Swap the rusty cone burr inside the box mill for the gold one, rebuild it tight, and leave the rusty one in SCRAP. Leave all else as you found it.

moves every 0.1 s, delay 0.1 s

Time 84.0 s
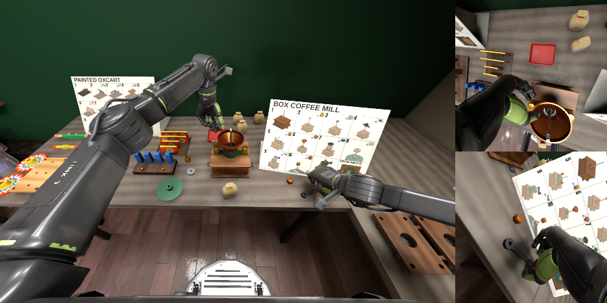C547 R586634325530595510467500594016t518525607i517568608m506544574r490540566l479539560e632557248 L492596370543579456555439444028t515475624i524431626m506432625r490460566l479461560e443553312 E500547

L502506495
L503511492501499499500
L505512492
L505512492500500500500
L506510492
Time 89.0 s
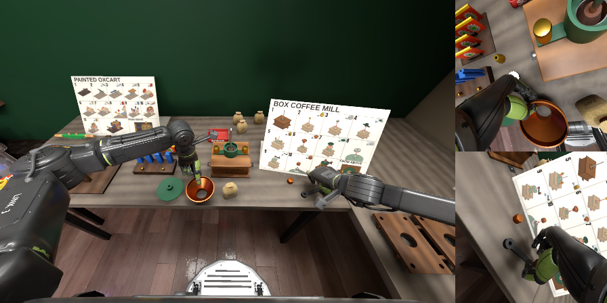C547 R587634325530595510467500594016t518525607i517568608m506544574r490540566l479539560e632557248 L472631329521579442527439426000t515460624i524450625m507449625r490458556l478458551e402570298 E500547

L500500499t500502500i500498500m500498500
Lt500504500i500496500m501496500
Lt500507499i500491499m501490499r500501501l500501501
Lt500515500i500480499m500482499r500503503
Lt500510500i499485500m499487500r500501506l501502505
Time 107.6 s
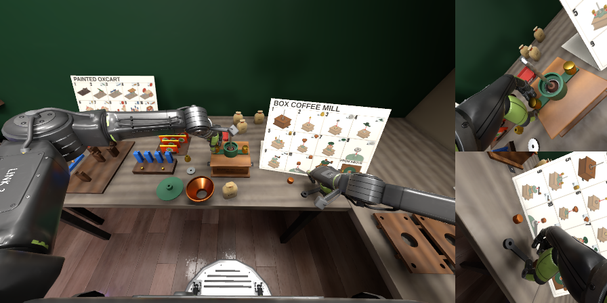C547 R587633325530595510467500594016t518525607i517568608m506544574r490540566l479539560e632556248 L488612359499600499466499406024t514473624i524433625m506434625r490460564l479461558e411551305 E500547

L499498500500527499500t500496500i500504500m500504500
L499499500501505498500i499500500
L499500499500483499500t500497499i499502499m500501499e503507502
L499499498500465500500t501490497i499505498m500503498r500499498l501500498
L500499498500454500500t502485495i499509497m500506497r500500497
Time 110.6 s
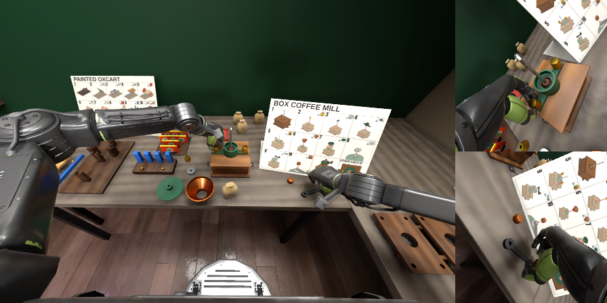C547 R587633325530595510467500594016t518525607i517568608m506544574r490540566l479539560e632556248 L488612359500600500448500415017t514470624i524436626m506437624r490460565l479461559e407551303 E500547

L500498499500448500500t503485495r500500497
L500498500501443500500t503484495i498510497m499508497r500500497l501499498e543500517
L500498500501441500500l500500498e549497516
L500498500500442501500m499506498r500500497l500500498e551498513
L499498500500449501500m500506498l500500498
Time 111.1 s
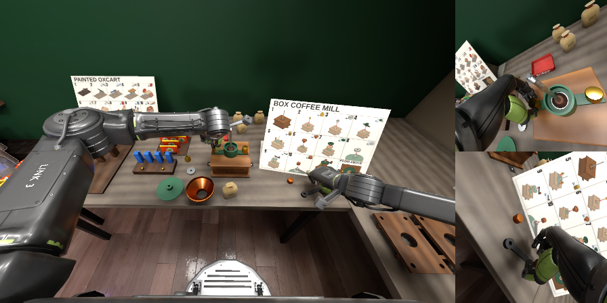C547 R586634325530595510467500594016t518525607i517568608m506544574r490540566l479539560e632556249 L488612359501600500544499410016t514469624i524438625m506439624r490460561l479460555e423553310 E500547

L499498499500461501500t503488497i499506498m500504499
Lt501496499i500501499m500501499r500500501l500500501
L499498499500504500500t500501500i500498500m500499500
L499498500500527500500t500503500i500496500m500497500e479492497
L498498500500543500500t500505500i500496500m500495500
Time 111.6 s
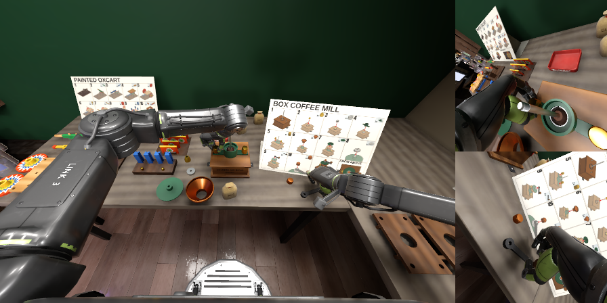C547 R586634325530595510467500594016t518525607i517568608m506544574r490540566l479539560e631556249 L488613358500600500571499430019t513471624i524436625m506438625r490460560l479460555e436555312 E500547

L498499499500552500500e455492490
L499499499500557500500i500498500m500498500
L499500498500558500500t501500500i500498500m500498500r500500502l500500502
L499500498500556499500t502495500i500505500m501503501r500500506l500501504e463495484
L499499499500549499500i500505500
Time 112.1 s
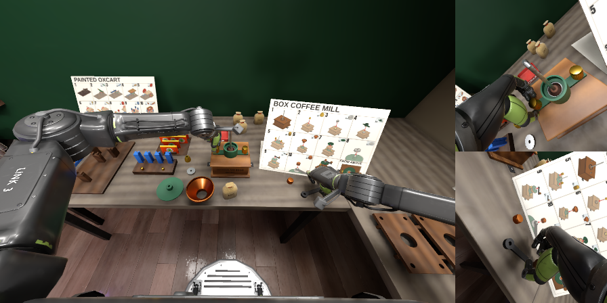C547 R586634325530595510467500594016t518525607i517568608m506544574r490540566l479539560e632556249 L488613358499600499479499402027t514475624i524432625m506433625r490460562l479460556e414552306 E500547

L499498500500540499500i500505500m500504500
Lt500496500i500500499m500504500
L499499500500499499500t500496499i500503499m500503499r500500499
L499499499500479499500t501490497i499506498m500505498r500500497l501499498e504507503
Re499500500 L499499499500463500500t501487496i499507498m499505497
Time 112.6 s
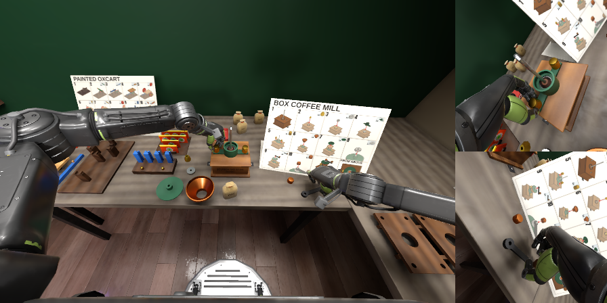C547 R587633325530595510467500594016t518525607i517568608m506544574r490540566l479539560e632556248 L488612359500600500444500417019t515471624i524436625m507437625r490460566l479461559e407551303 E500547

L499499499500451500500t502489497i499506499r500500497l501499497
L500499499501445500500t502487496i499507498m500506497r500500497
L500499500501442500500t502486496i499508498m500506498l500500498e545500516
L500499500500441500500r500500497l500500498e553495515
L499498500500446501500t503485495l500500498
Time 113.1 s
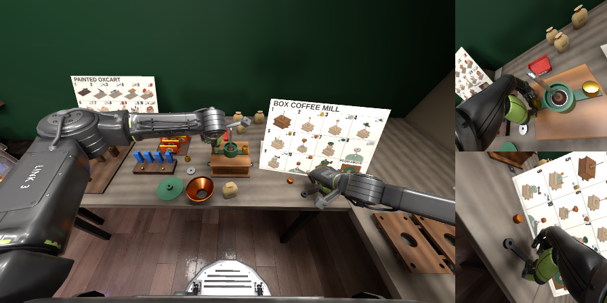C547 R586633325530595510467500594016t518525607i517568608m506544574r490540566l479539560e632557248 L488612359501600500535499406016t514470624i524438625m506438624r491460561l479460555e421553309 E500547

L499498499500454501500t503486496i498506499
L499499499500472501500t502494498i499502499m500502499
L499499500500494501500t500501500i500499500m500499500r500500501l500500501
L498499500500518500500t500503500i501497500m500497500
L498499500500538500500t500504500i501496500m500496500e467490495
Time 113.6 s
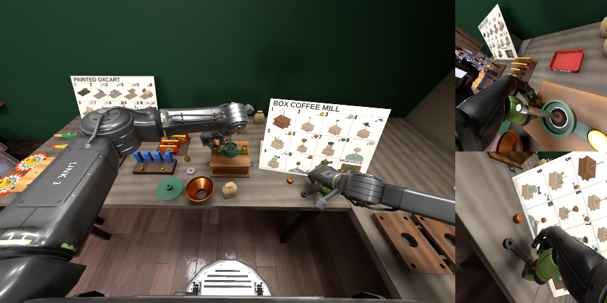C547 R586633325530595510467500594016t518525607i517568608m506544574r490540566l479539560e631557248 L488612359500600500575500434019t513471624i524437625m506437625r491460560l479460554e437555312 E500547

L498499499500550500500
L499498498500556500500i500498500
L499499498500558500500t501501500i499498500m500498500r500500502l500500502e454498485
L499499499500557499500t502499500i499500500m500500501r499500504l500501504e460496484
L499499499500552499500t502496500i499504500m500504500r499500505l500501505e472493487
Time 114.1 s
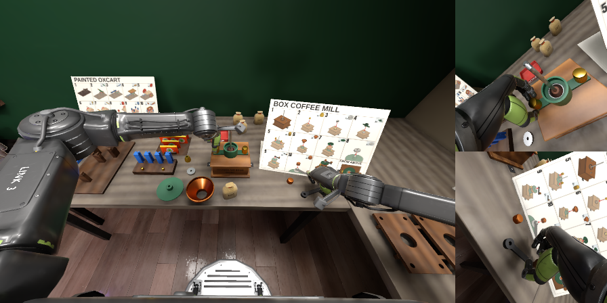C547 R586634325530595510467500594016t518525607i517568608m506544574r490540566l479539560e632557249 L488613359499600500487499401027t514475624i524433625m506433625r491460562l479460556e416552307 E500547

L499499500500544499500i500504500
L499498500500529499500t500497501i500504501m500505500
L499498500500508499500t500498501i500499500m501500500
L499499499500487499500t500498499i500501499m500501499l501500499e501507501
L499499498500468500500t501491497i499504498m500504498r500499498l501499498
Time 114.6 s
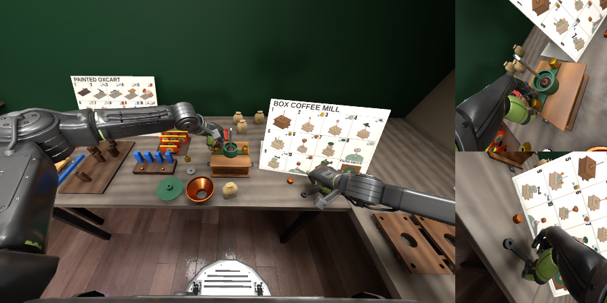C547 R587634325530595510467500594016t518525607i517568608m506544574r490540566l479539560e632557248 L488612359500600500441500419020t515471625i524435626m507436626r490460566l478461560e407550303 E500547

L500499499500455500500t501486495i499508498m499508497r500500497l501500497
L500499500501447500500t501487496i498509498l501500497
L499498500501443500500t501487496m500508497r500500497l501500497
L499498500500441500500t502486496i499508498r500500497e549498515
L499498499500444500500l500500498
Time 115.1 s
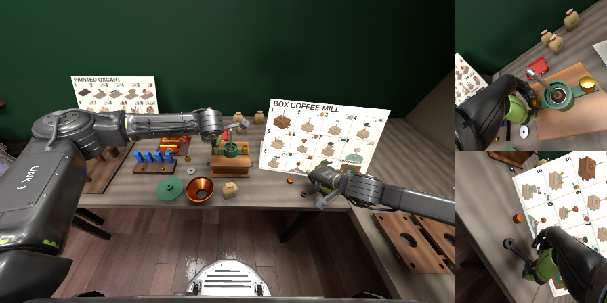C547 R586634325530595510467500594016t518525607i517568608m506544574r490540566l479539560e632557248 L488612359501600499528499404016t514469623i523437625m506439625r490460562l479461556e419553308 E500547

L499498499500451501500r500500497l500500498e545502508
L499498499500463501500
L499498499500481501500t503485496r500499497l500499498
hold
hold
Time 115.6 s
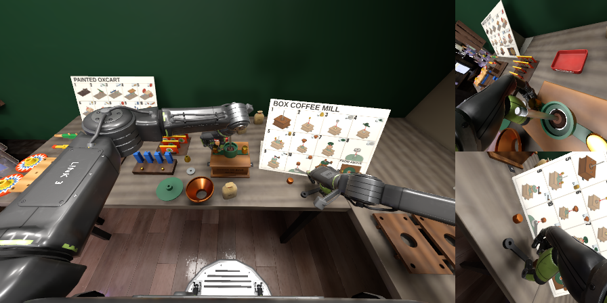C547 R586634325530595510467500594016t518525607i517568608m506544574r490540566l479539560e631557248 L488612358500600500581500441016t514469624i524438625m506439625r490460558l479460553e438554312 E500547

Lt504485496r500499498l500499499
L499499499500502500500t502491498i499504499m500504499r500499499
L499499499500505500500t500498500i500501500m500501500r500500501l500500501
L499499500500514500500t500502500i500498500m500498500r500501501l500501501
L499499500500531500500t499504500i500496500m500496500
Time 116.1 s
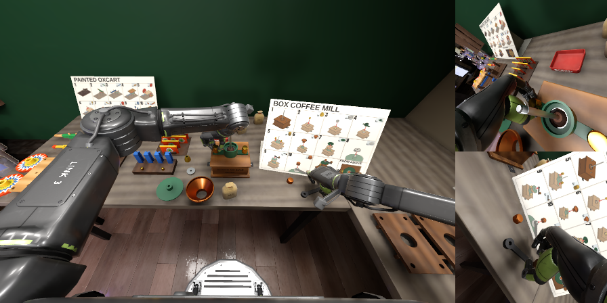C547 R586634325530595510467500594016t518525607i517568608m506544574r490540566l479539560e632557248 L488612358500600500577500436018t515470624i525437625m506438625r490459558l478459552e438554312 E500547

L499499500500546500500t500504500i500496500m500495500e460491493
L498499499500554499500i500497500
L498499498500557499500
L499499498500558499500i500499500m500498500r500500502l501500502e457498484
L500499499500555500500t501494500i499505500m500505500r500500508l501501507e468494486
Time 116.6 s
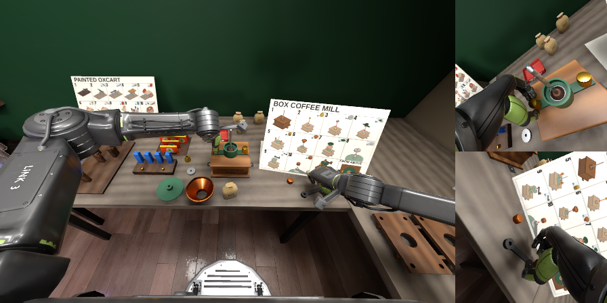C547 R586634325530595510467500594016t518525607i517568608m506544574r490540566l479539560e632557249 L488613359500600499496499400026t514475624i525433625m506433625r490460558l478460553e417552308 E500547

L499498500500547499500t501495500i499505500m500505500
L499498500500536498500t500495500i499505500m500505500e486500493
Lt500496500i500501500m500503500
L499499499501496499500t500495499i499504499m500502499
L499499498500475500500t501488497i499507498m500505498r500500497l500500497e505508503
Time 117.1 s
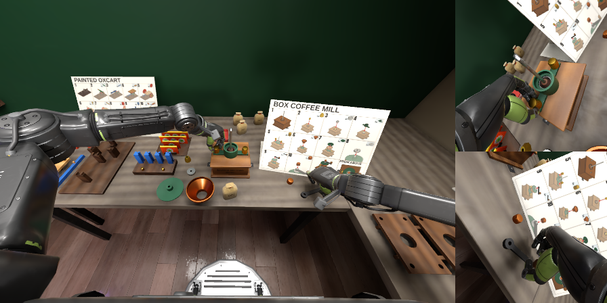C547 R587634325530595510467500594016t518525607i517568608m506544574r490540566l479539560e632557248 L488613359500600500439500421019t515470625i524435626m506438625r490460566l479461560e407551303 E500547

L500499498500460500500t502484495i499510497m500507497l501500497
L500499499500450500500r500500497
L500499500500444500500t503484495i498511497m499509497r500500497l501499497
L500499500501441500500m499508497e547500516
L500498500501441500500t504483495r500500497e552496514
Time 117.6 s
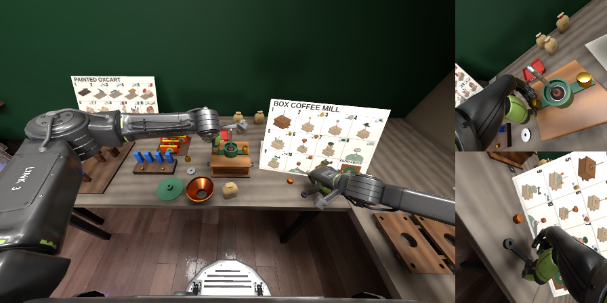C547 R586633325530595510467500594016t518525607i517568608m506544574r490540566l479539560e632557248 L488612359501600500529499404015t513469624i524438625m506440625r490460561l479460555e422553309 E500547

L500498499500447501500r500500497l500500498
L500499499500457501500t504486496i499507498m500505498
L499499499500477501500t502495499i500503499m500502499r500500501l500500499
L499498499500499500500t500501500i500499500m500499500l500500501
L499499500500523500500t500503500i500497500m500497500e483492498
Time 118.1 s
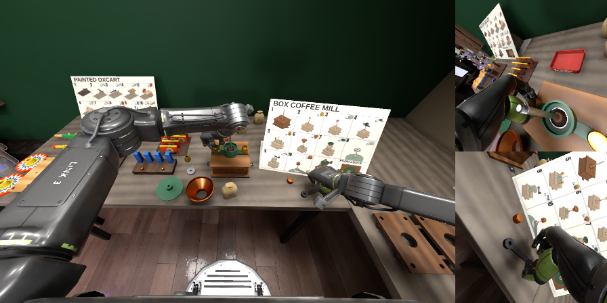C547 R586634325530595510467500594016t518525607i517568608m506544574r490540566l479539560e631557248 L488612358500600500578500437016t513469624i524437626m506439625r491460559l479460553e437554312 E500547

L499499500500541500500t500505500i500495500m500495500
L498499499500551500500t501505500i500495500m500493500r500500502l500500502
L498499499500556500500t502504500l500500503e452496487
L499499499500558500500t502501500m500497500r500500502l500500503
L499499499500557499500t501494500i500505500m500503500r499500504l500501504e461495484
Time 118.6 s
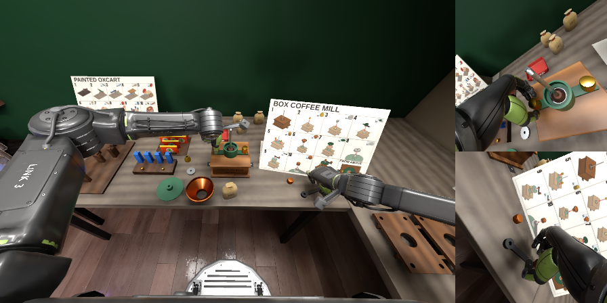C547 R586634325530595510467500594016t518525607i517568608m506544574r490540566l479539560e632557248 L488613359499600500504500400030t514476625i524431626m506431625r491460562l479460556e419552308 E500547

L499499499500550499500i500506500m500505500
L499497500500542499500t500494500i500506500r500500503
L499499500500525499500t500495500i500505500m500505500
L499498500500504499500t500499499i499503499m501500500
L499499499500482499500t501493498i499505498m500502499r500500499l501500499e504503502
